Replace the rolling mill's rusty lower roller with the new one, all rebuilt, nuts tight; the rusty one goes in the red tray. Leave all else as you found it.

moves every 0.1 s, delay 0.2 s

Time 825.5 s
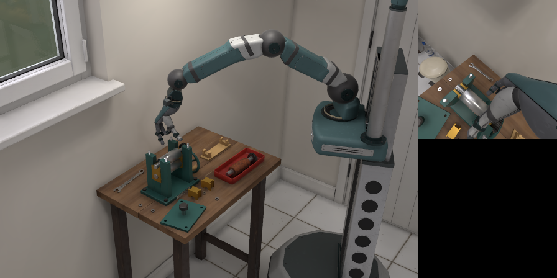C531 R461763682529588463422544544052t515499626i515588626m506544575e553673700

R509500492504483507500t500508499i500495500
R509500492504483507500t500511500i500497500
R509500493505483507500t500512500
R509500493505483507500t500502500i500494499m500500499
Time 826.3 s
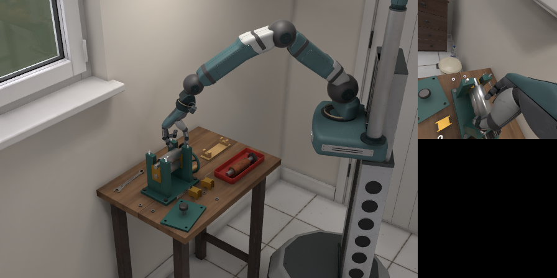C531 R468764677523597489403523503026t515516624i516570625m506544573e561664698

R509500492506484507500
R510501492506485507500
R510501492506485507500
R510501493507485507500
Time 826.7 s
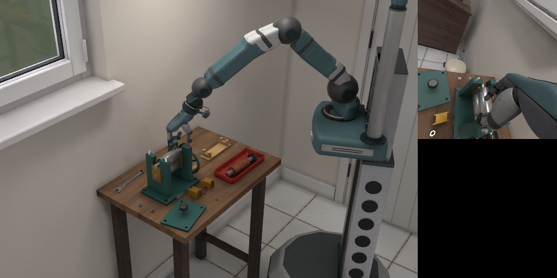C531 R472764674513599502403513481023t515520624i515572625m506544574e565660697

R509500493507485508500
R510501492507485508500
R510501492508485508500
R510501493508485508500
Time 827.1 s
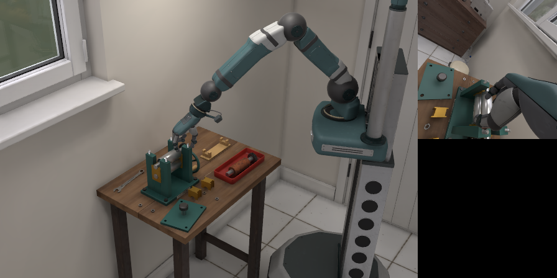C531 R475764671499599514409505460026t515518624i515575625m506544574e569657695

R510501493508485508500
R510501493508486508500
R510502493508486509500
R511503493508486509500
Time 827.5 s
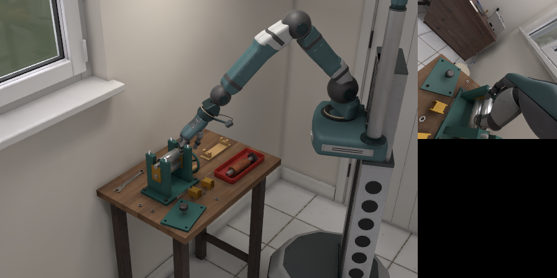C531 R479765669483596524420500440026t515518624i515575625m506544574e572654694

R511509492509486509500
R510519493508487508500
R507535495507490507500
R505548496505493505500
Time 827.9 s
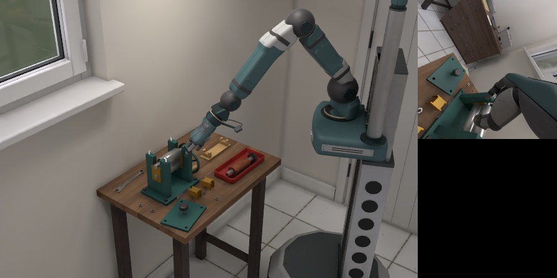C531 R483766666464589530434499424026t515518624i515575625m506544574e574653693

R503553498
R501550499
R501541500
R501529500
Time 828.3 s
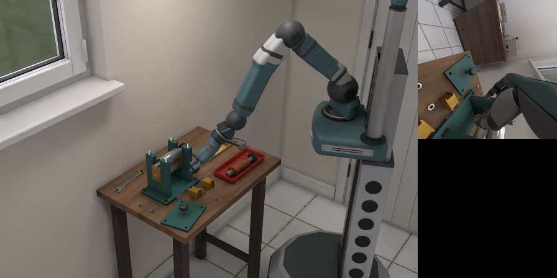C531 R485785664455583532443500418026t515518624i515575625m506544574e565662688

R500514500
R500504500
hold
hold
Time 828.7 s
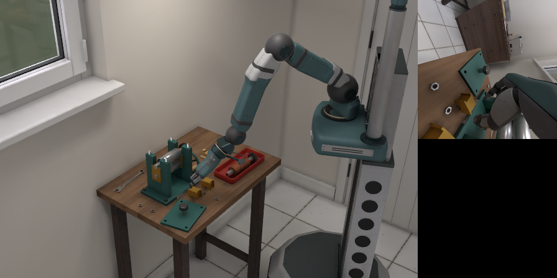C531 R485798665455583532443500418026t515518624i515575625m506544574e557672686

hold
R500507500
R501514500500499501500
R500517500
R500517500
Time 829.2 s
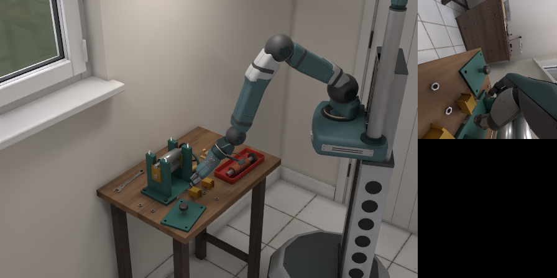C531 R485799665455583532443500418026t515518624i515575625m506544574e557673685

R501514500
R501511500
R500506500
hold
